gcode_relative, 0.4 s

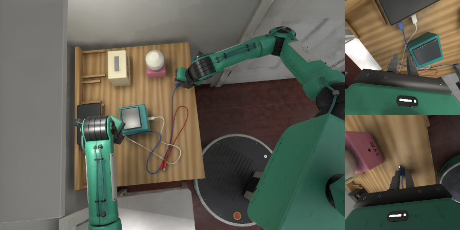R 573 -192 20, 39 16 -91, -83 -36 -43, 15. L 645 155 159, 1 0 -100, 2 -100 0, 25. Base. Camera 415 134 977, 11 -19 -98, -87 -50 0

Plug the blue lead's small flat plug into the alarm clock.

T1 G91 G1 X8.6 Y3.7 Z-1.8 A-1.0 B2.3 C0.0 S15.0
